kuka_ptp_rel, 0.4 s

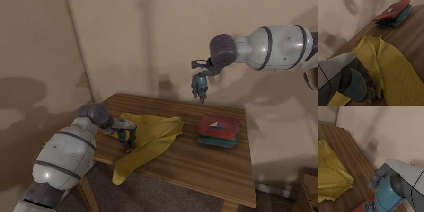R joints 145 46 -97 115 67 -81 79, 758 -126 214, 0 0 -100, 99 -13 0, 36, tips 21 30 153, 30 87 155, 6 86 154. L joints 79 46 -32 102 76 -78 -23, 763 230 22, 0 0 -100, -53 85 0, 0, tips 20 -47 154, 30 -65 155, 6 -64 155. Torso joints 261. Base. Camera 139 238 551, 85 -23 -48, -29 -96 -5

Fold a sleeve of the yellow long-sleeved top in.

R: GRIP(36.6)
L: PTP_REL {A1 0.13, A2 -0.18, A3 -0.10, A4 -0.11, A5 -0.11, A6 -0.03, A7 0.06}
L: GRIP(0.6)
L: SET_thumb({thumb_x 2.9, thumb_y -27.6, thumb_z -10.9})
L: SET_index({index_x -0.6, index_y 16.2, index_z -7.2})
L: SET_middle({middle_x 0.9, middle_y 6.8, middle_z -4.1})
